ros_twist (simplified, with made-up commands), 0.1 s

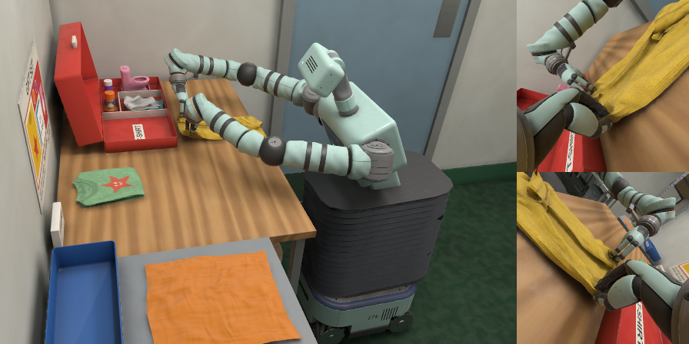R 659 -353 816, 4 4 -100, 0 100 4, 0, tips 13 35 103, 18 46 105, 3 44 104. L 652 -216 813, 10 -16 -98, 1 99 -16, 0, tips 14 -37 102, 18 -49 105, 3 -47 104. Base. Camera 917 1317 1671, -27 -79 -55, -96 28 7

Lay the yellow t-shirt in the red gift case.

right_twist: {linear: {x: 0.000, y: -0.004, z: 0.051}, angular: {x: 0.00, y: 0.00, z: 0.00}}
right_gripper: {position: 0.000}
right_thumb: {thumb_x: 0.000, thumb_y: 0.000, thumb_z: 0.000}
right_index: {index_x: 0.000, index_y: 0.000, index_z: 0.000}
right_middle: {middle_x: 0.000, middle_y: 0.000, middle_z: 0.000}
left_twist: {linear: {x: 0.000, y: 0.003, z: 0.051}, angular: {x: 0.00, y: 0.00, z: 0.00}}
left_gripper: {position: 0.000}
left_thumb: {thumb_x: 0.000, thumb_y: 0.000, thumb_z: 0.000}
left_index: {index_x: 0.000, index_y: 0.000, index_z: 0.000}
left_middle: {middle_x: 0.000, middle_y: 0.000, middle_z: 0.000}
cmd_vel: {linear: {x: 0.000, y: 0.000}, angular: {z: 0.00}}
